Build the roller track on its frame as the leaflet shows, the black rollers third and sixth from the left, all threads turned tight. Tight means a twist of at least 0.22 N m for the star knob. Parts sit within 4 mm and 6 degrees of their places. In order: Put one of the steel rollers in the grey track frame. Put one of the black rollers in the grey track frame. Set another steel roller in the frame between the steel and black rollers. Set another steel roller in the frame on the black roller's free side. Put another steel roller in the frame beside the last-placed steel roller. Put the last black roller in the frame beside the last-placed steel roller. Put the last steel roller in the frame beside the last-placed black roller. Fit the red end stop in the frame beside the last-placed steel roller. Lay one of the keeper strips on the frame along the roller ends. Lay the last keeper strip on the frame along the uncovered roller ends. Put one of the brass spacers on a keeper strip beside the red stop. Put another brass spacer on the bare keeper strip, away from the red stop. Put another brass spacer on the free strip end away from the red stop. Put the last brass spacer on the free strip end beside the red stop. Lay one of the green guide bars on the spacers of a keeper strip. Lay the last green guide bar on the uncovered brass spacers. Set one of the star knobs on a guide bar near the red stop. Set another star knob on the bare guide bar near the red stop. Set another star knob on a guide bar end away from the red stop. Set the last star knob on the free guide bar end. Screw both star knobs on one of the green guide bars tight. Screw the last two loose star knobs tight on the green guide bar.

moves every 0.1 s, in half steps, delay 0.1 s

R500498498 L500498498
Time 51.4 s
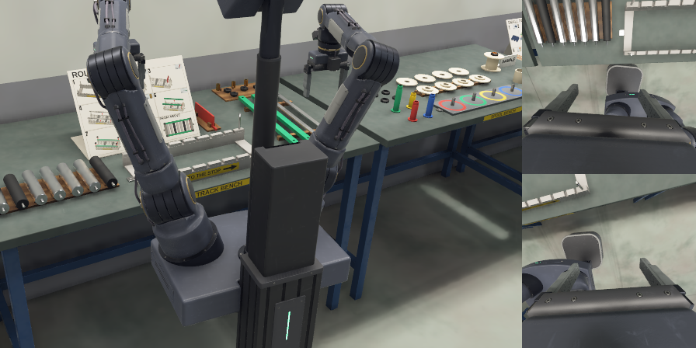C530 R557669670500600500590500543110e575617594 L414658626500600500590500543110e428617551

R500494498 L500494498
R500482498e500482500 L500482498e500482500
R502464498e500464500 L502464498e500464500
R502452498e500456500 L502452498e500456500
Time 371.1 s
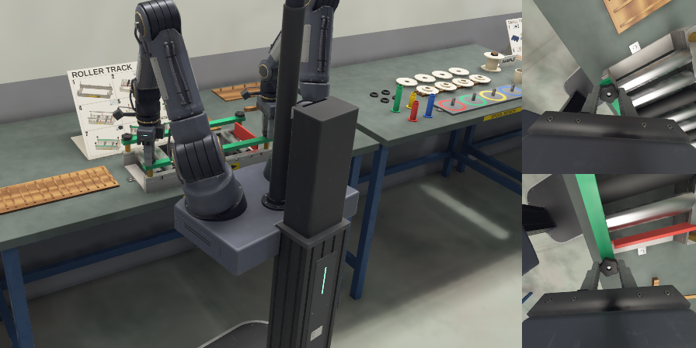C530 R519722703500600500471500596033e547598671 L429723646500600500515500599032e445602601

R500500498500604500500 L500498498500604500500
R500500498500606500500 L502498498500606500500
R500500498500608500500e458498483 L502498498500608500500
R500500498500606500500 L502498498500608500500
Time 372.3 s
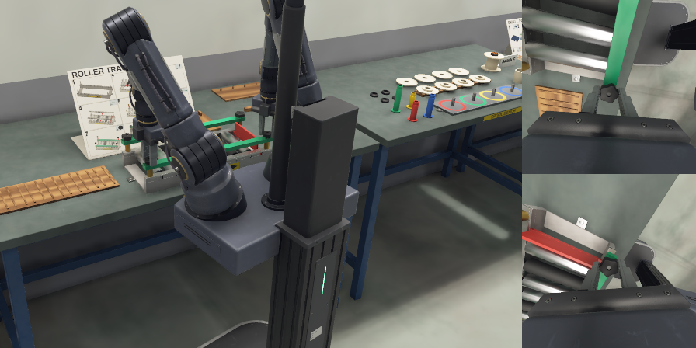C530 R519722703500600500579500439033e517600658 L429723646500600500545500411032e427608592

R502500498500606500500 L502498498500606500500
R500500498500604500500 L502498498500604500500
R500500498500604500500 L500498498500604500500
R500500498500604500500 L500498498500606500500
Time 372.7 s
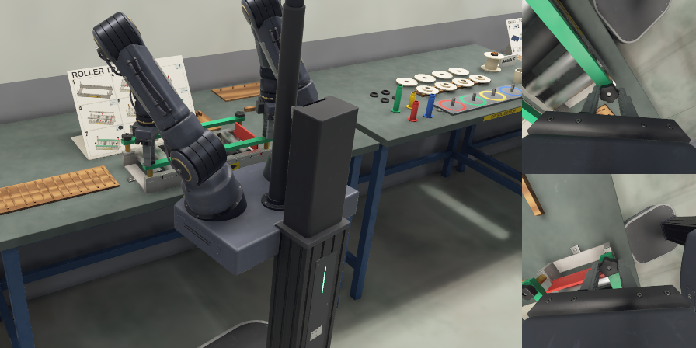C530 R519722703499600500521500402033e507604654 L429723646500600500476500403032e423610590

R500500498500604500500e431546480 L500498498500606500500
R502500498500598500510 L502498498500598500510
R500500498500560500500 L500498498500560500500
hold
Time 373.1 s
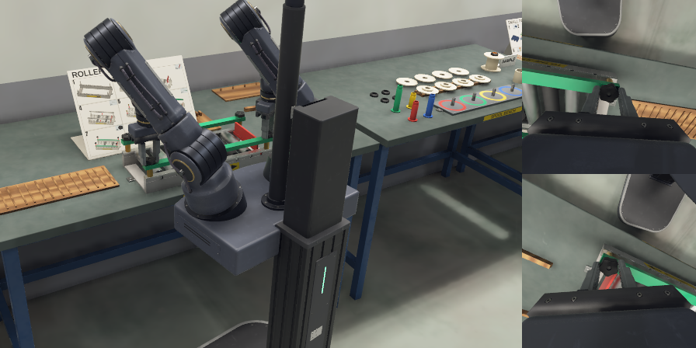C530 R519722703499600500447500415033e492613649 L429723646500600500415500447032e418613588

R502500498498502500500
hold
R502500498 L502500498
R502500498500492500500 L504500498500492500500
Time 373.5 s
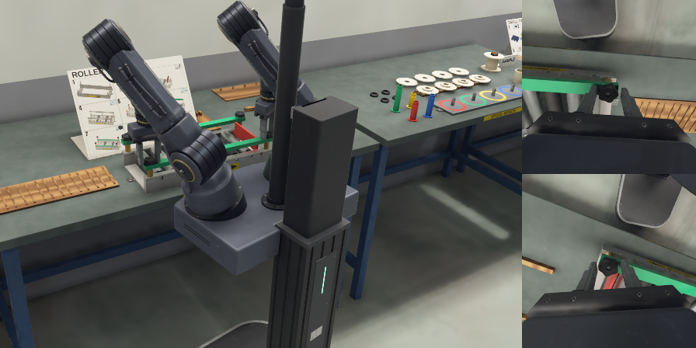C530 R519723703499600499446499416043e492614650 L429723646500600500415500447042e418613587

R502498498500460500500 L504498498500456500500
R502498498500424500500 L502498500500416500500
R502500500502410500500 L502498500500398500500
R504500500500408500500 L502498498500396500500
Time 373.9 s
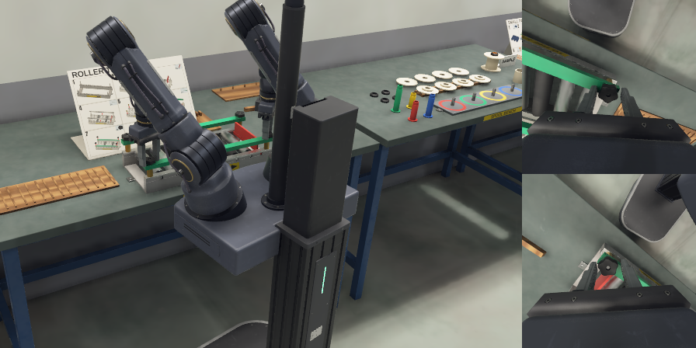C530 R519723703500600500491500400043e499608652 L429723646500600500453500412042e421611589

R502498498500406500500 L502498498500392500500
R502498498500404500500 L502500498498392500500
R502498498500404500500 L502500500500392500500
R502500500500408500500 L500498500500396502500
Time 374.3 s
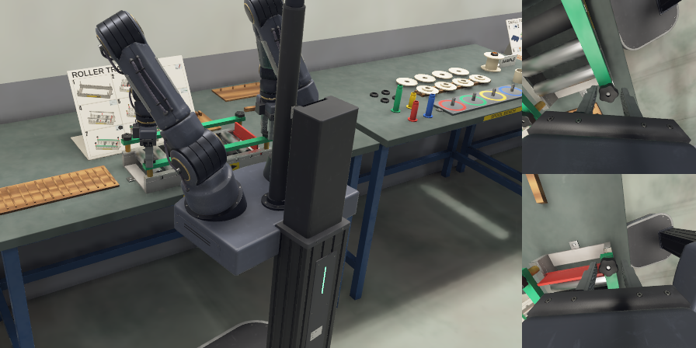C530 R519723703500600500559500419043e511602656 L429723646500600500531500405042e426608591

R500500498500406500500 L500498498500394500500
R500498498500408500500 L502498500500396500500
R502498498500406500500 L502498498500392500500
R502498500500408500500e541492519 L502498498500394500500
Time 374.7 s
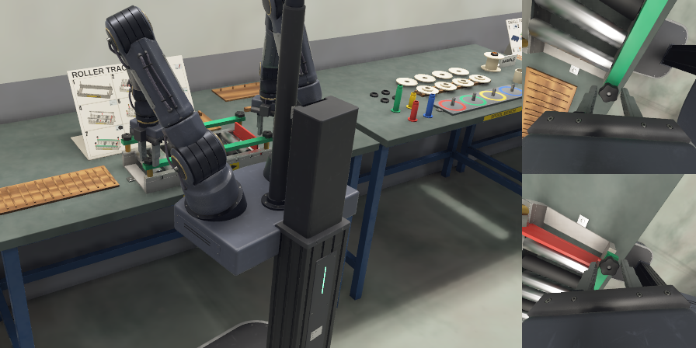C530 R519723703500600500597500478043e523598660 L429723646500600500590500457042e431606594

R502498498500406500500 L502500498500394500500
R502500498500408500500 L500500498500396500500
R502500498498406500500 L502498498500394500500
R500498500500406500500 L502498498500394500500
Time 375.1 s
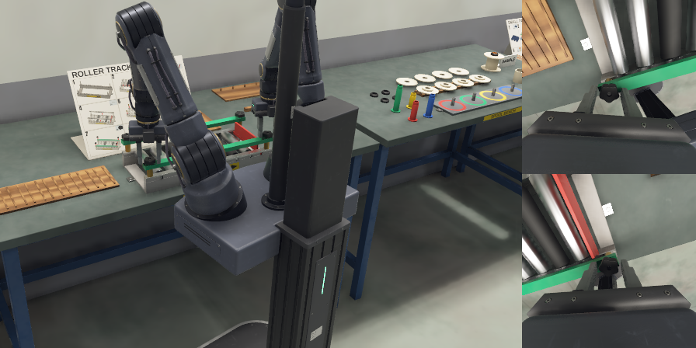C530 R519723703500600499588500547043e533597665 L429723646500600500593500536042e436604597

R500498500500406500500 L502500498500394500500
R502498498500408500500 L500500500500394500500
R502498498500406500500e528502513 L500498500500394500500
R500500498500406500500 L500498498500394500500
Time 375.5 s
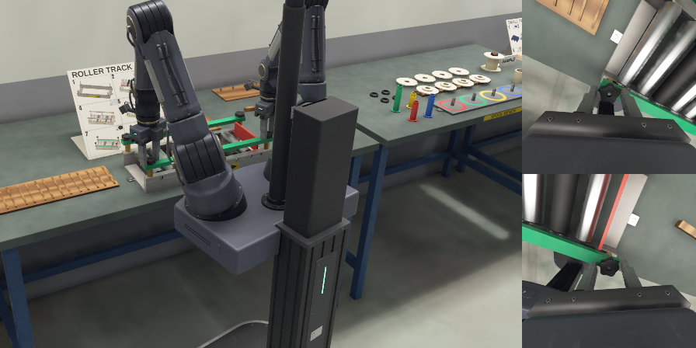C530 R519722703500600500543500590043e539597668 L429723646500600500547500588042e441602599

R500500498500408500500 L502500498500396500500
R500498498500408500500 L502500498500394500500
R502498498500406500500 L500498498500394500500
R502498498500406500500 L500498498500396500500
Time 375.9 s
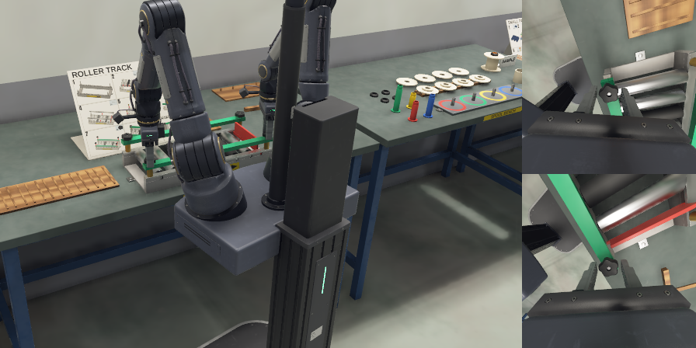C530 R519723703501600500465500594043e546598671 L429723646500600500459500591042e449601604

R500498498500406500500 L500498498500396500500
R500500498500408500500 L502500498500396500500
R500500498500406502500 L502500498500394500500
R502498498500412502500 L500498498500400502500e531502519
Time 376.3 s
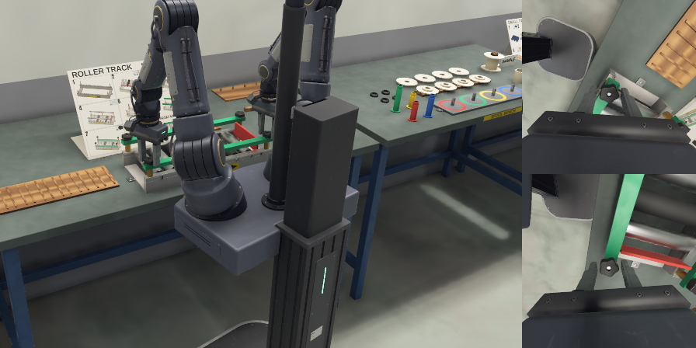C530 R519723703500600500412500548043e550598673 L429723646500600500406500535042e457601609

R502498498500446500500 L500498498500438502500
L500500498500480500500
R498498498500498500500
hold
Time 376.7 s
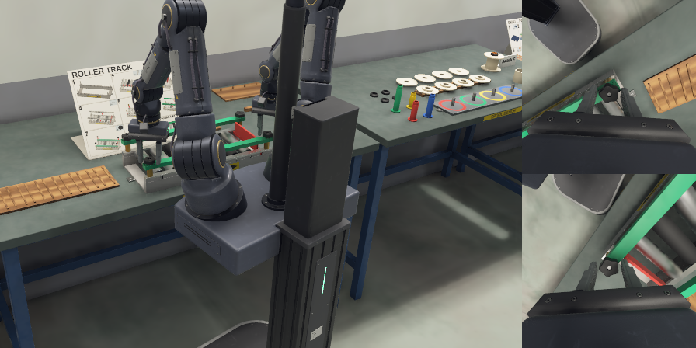C530 R519723703500600500403500525043e551599674 L429723646500600500400500507042e459601610

hold
R502500496500500500485 L502498498500502500485
hold
hold
hold
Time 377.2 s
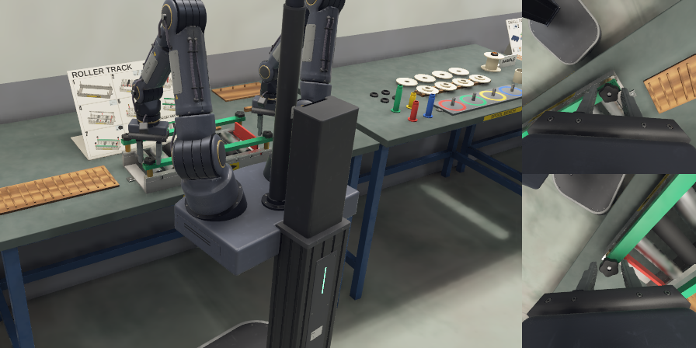C530 R519723703500600500403500525043e551599674 L429723646500600499400500508040e459601610

hold
hold
R500498498500508500500 L500500496500506500500
R500498498500540500494e486498494 L500500496500544500494
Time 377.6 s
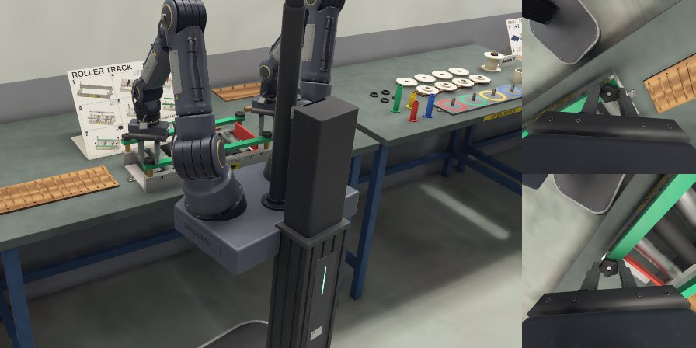C530 R519723703500600500404500527033e551599674 L429723646500600500400500510032e459601610

R500498498500574500500 L500500496500584500500
R500498498500590500500 L500500496500600500500
R502498498500596500500 L500500498500604498500
R502498498500596500500 L500500498500604498500
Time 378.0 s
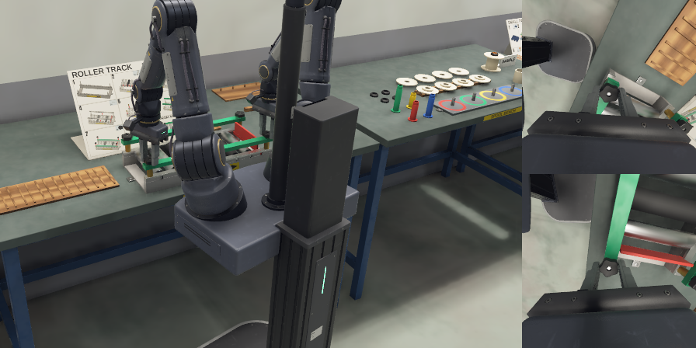C530 R519723703500600500438500579033e548598672 L429723646500600500430500572032e452601606

R502498498500594500500 L500500498500606500500
R502498498500594498500e472496489 L500500496500606500500
R502498498500596498500 L500500498500604498500
R502498498500596500500 L500500498500606498500
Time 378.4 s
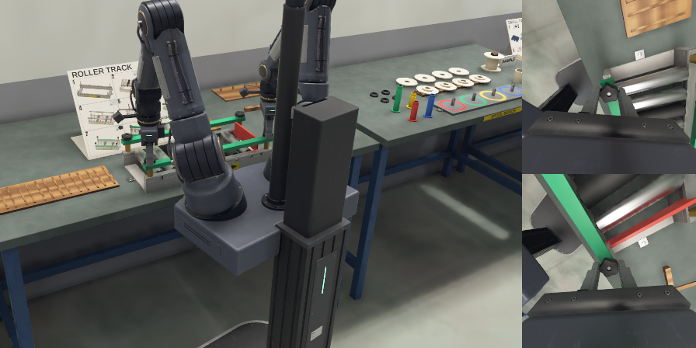C530 R519723703500600500505500600033e543597670 L429723646500600500502500600032e445602602

R502498498500594500500 L500500498500606500500
R502498498500594498500 L500500498500604500500
R502498496500594500500e458500483 L500500498500602500500
R502498496500594500500 L500500498500604500500
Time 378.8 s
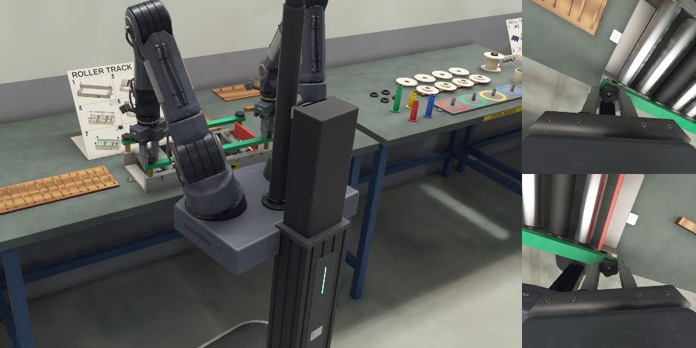C530 R519723703500600500569500572033e536597667 L429723646500600500572500569032e438603598

R502498496500594500500 L500500498500606500500
R502498496500594500500 L500500498500606500500
R502498496498596500500 L500500498500606500500
R500500496498594500500 L500500498500604500500
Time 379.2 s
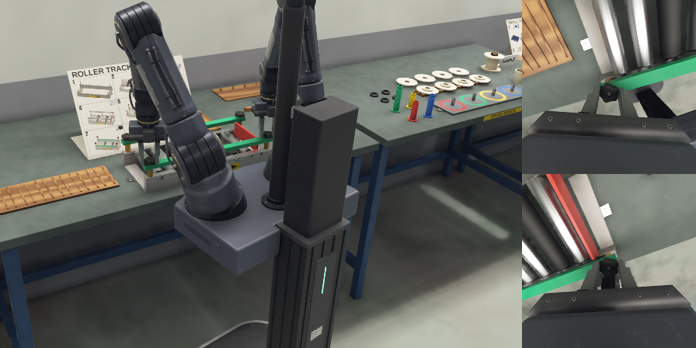C530 R519723703500600500600500508033e528597663 L429723646500600500600500495032e433605595

R500500496500592498500 L502500498500604500500
R500500496500594498500 L502500498500604500500
R500500496498592500500e443518476 L502500498500602500500
R500500496498592500500 L502500498500602500500
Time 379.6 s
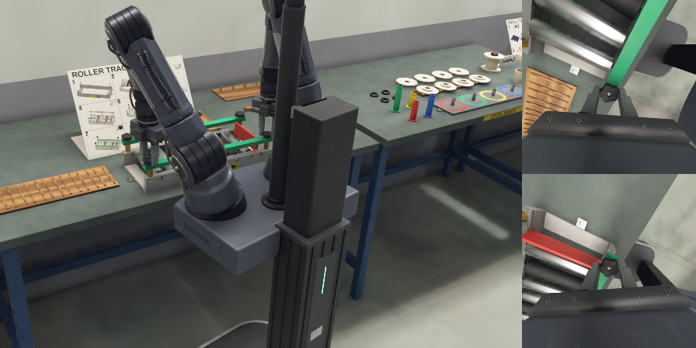C530 R519723703500600500580500440033e517600658 L429723646500600500567500425032e428607593

R500500496500592500500 L502500498500604500500
R500500496500594500500 L502500498500606500500
R500500496500594500500 L502500498500606500500
R500500496500592500500 L502500498500602500500
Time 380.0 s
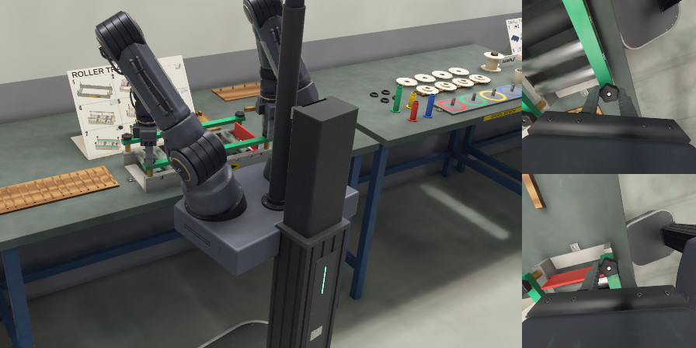C530 R519723703500600500531500405033e508603655 L429723646500600500504500400032e425609591

R500500498500588500500 L502500498500598500500
R500500498500556500500 L502500498500562500500
hold
hold
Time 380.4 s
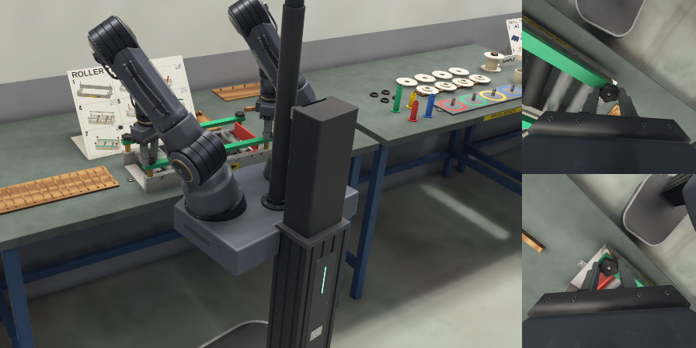C530 R519723703500600500481500402033e498609651 L429723646500600500451500413032e421612589

hold
R500500498500502500510 L500500498498504500510
hold
L500500498500502500500
hold
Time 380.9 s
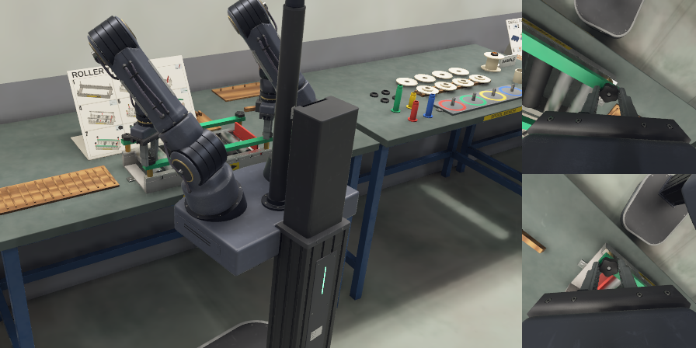C530 R519723703500600500481500402033e498609651 L429723646500600500450500413032e420612589

hold
L502498498
R504484498500500500517 L504484498500500500517
R504456498 L502456498
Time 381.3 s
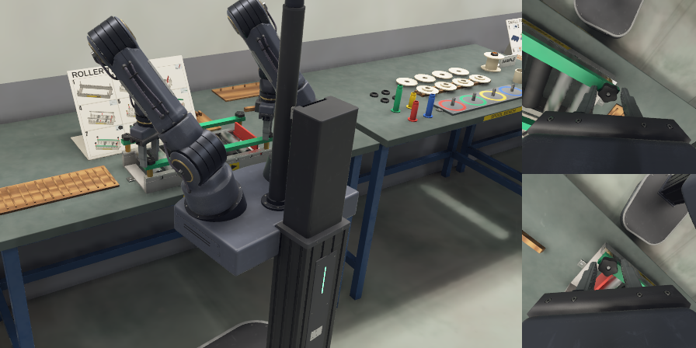C530 R519723703500600500480500402050e498609650 L429723646500600500449500414049e421611588

R502428498 L500428496
R504408498 L500406494500498500500
R510398502498502500500 L498396490500496500500
R516398506 L495398482500496500500
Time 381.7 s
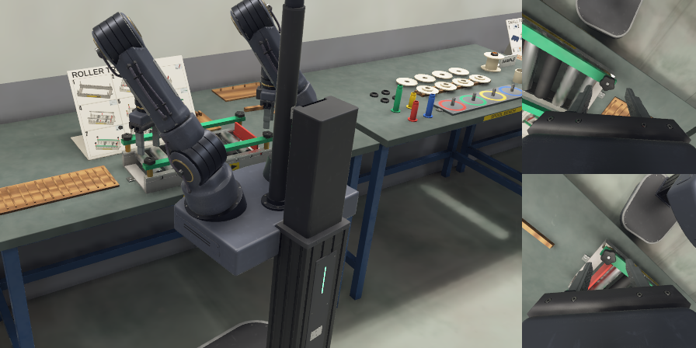C530 R519706703499600500480500402060e502606637 L429706645500600500450500413059e429605577

R534408517500502498500 L477410473
R555434530500504498500 L451436467500504500500
R563468536498502500500 L439470468500506500500
R553498536498496500500 L445498476
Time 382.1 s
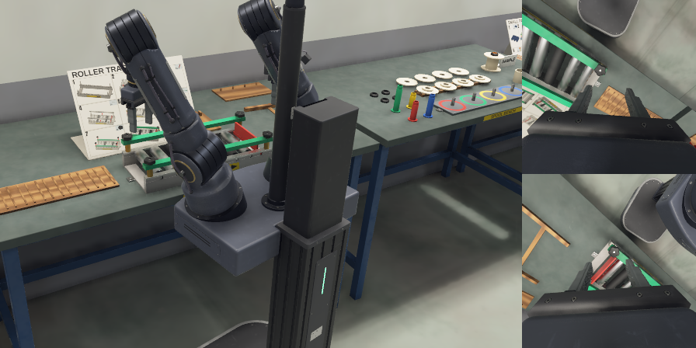C530 R527689708500600500477500403060e507603639 L421689639500600501450500413059e436602568

R537510525500494500500 L462508485498500500500
R518508511 L482506493
hold
hold
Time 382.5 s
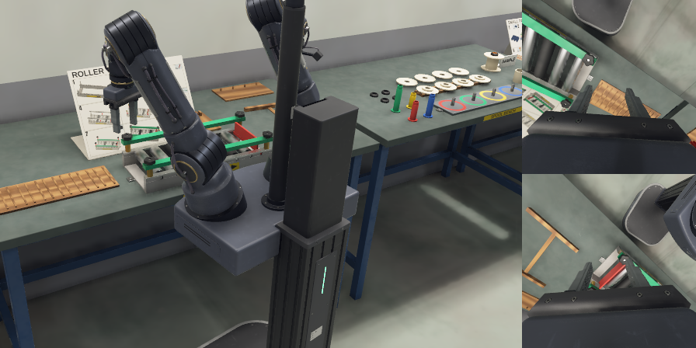C530 R534690712499600499480499402060e510602644 L414691637500600500449500414059e435602568

hold
hold
hold
R502500500 L504500500
hold
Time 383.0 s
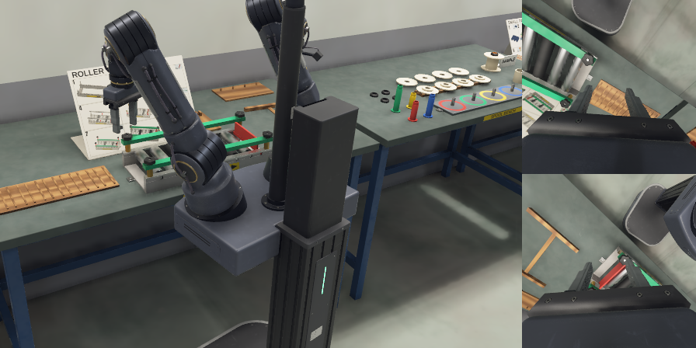C530 R534690712500600500480499402060e510602644 L414691637500600500450500414059e435602568

L504498500
hold
hold
hold
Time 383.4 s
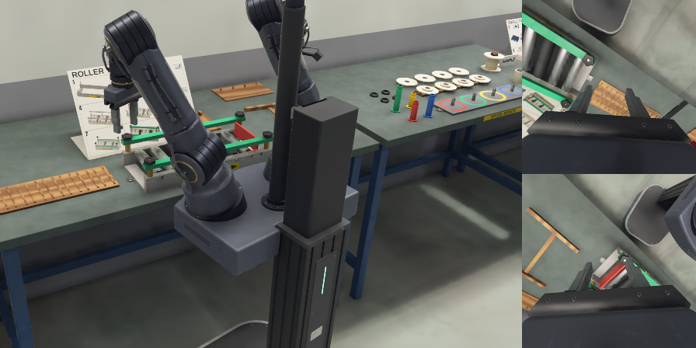C530 R534691712500600500480499402060e510602644 L414691637500600500449500414059e435602568

hold
hold
hold
hold
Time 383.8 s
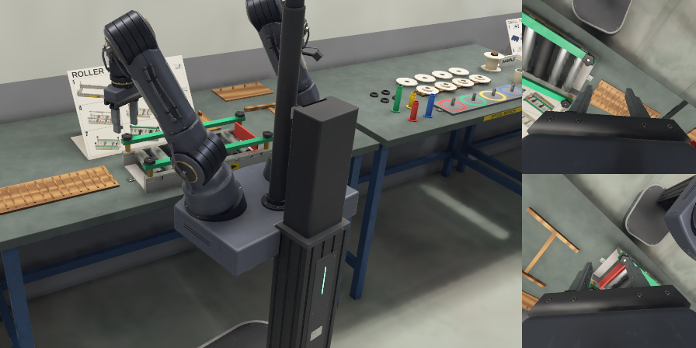C530 R534691712500600500480499402060e510602644 L414691637500600500449500414059e435602568

hold
hold
hold
hold
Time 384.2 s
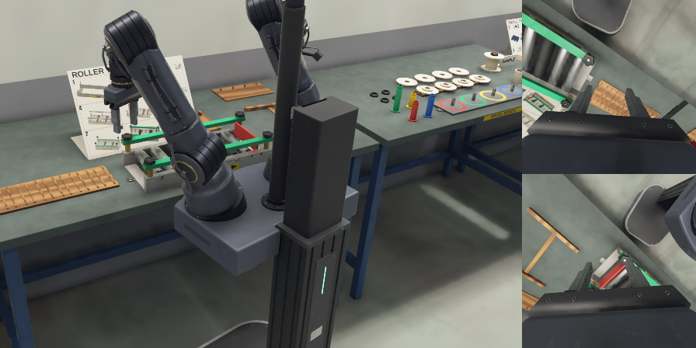C530 R534691712500600500480499402060e510602644 L414691637500600500449500414059e435602568

done
